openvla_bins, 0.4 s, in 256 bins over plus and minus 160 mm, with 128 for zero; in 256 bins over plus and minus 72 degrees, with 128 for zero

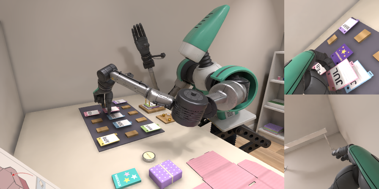R 0 -318 887, -15 -9 -98, -26 -96 13, 96, tips 15 -12 123, 21 106 124, 4 106 125, -13 107 122, -28 104 102. L -168 69 796, -1 95 31, 44 29 -85, 53, tips 15 -12 124, 24 -80 126, 6 -80 125, -10 -41 61, -22 -41 55. Base. Camera 362, -1 -95 -31

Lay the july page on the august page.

128 128 128 128 128 128 255 128 128 128 128 128 128 128 128 128 128 128 128 128 128 128 187 104 160 128 126 127 101 128 128 128 128 128 128 128 128 128 128 128 128 128 128 128 128 128 128
